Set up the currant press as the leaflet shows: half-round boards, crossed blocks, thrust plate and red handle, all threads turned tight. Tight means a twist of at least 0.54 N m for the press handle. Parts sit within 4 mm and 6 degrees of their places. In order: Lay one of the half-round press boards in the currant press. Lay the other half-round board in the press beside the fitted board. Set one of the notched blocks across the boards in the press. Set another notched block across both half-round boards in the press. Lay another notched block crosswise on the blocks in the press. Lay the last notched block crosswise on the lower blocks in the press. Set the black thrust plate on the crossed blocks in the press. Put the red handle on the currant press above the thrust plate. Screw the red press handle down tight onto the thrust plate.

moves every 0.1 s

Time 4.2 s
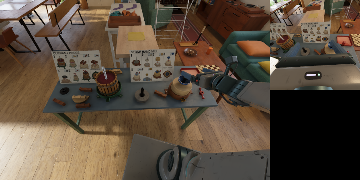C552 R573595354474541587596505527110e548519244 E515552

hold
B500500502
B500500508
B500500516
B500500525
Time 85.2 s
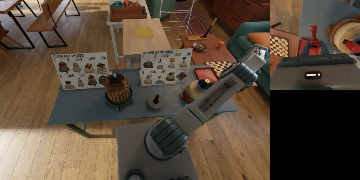C557 R674658387500600500413500451035e610591327 E492557

R471457521500485500500
R465461519500486500500
R460465517500488500500
R456468515500489501500e482461495
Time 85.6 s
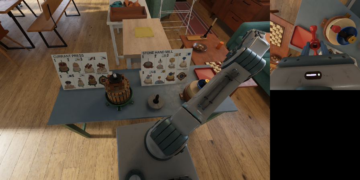C557 R658642395501600500424501435035e602574328 E492557

R453472513500490501500
R452475511500491500500
R449478509500492500500
R447480507500492501500
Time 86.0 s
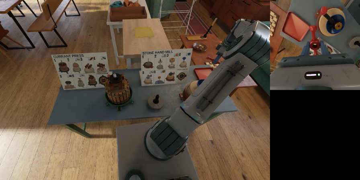C557 R636632399501600500434501425035e593558325 E492557

R447483506500493501500
R446484505500494500500
R445486505500494500500
R445487503500494501500
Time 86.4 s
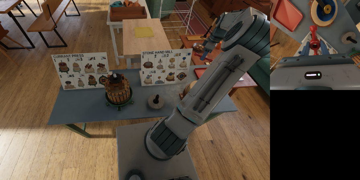C557 R613626400500600500441501419035e582545322 E492557

R446488502500494501500
R446489501500494500500
R445490500500494500500
R444491499500495500500
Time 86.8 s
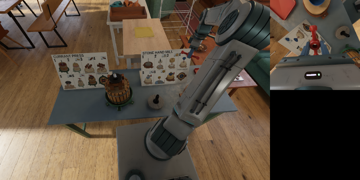C557 R589622400500600501449501414035e571537319 E492557

R444492498500495500500
R444493497500494501500
R444494496499494501500
R445494495499494500500e483492494
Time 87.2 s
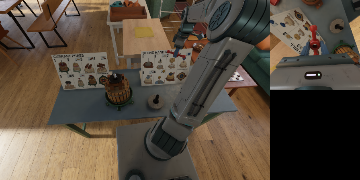C557 R564620398500600500456500410035e560532316 E492557

R445495494500494500500
R445496492500493501500
R444496491500493501500
R445497490500492500500
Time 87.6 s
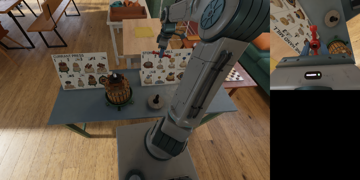C557 R540618394500600500466500406035e553528313 E492557

R445498487500491500500
R446499485500491500500
R447499483500490500500
R448500481500489500500
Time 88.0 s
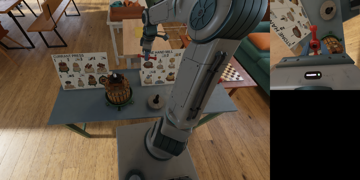C557 R517618387501600500480500402035e545526311 E492557

R449502478500488501500
R450503475500487501500
R452504472500485500500
R454504469500484500500
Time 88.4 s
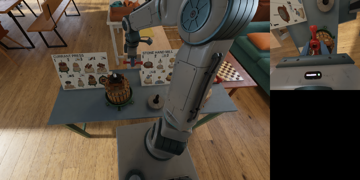C557 R496620375501600501501501400035e539524308 E492557

R456505466500483500500
R458507465500481500500e492498496
R463507465499480500500
R470507467499480501500
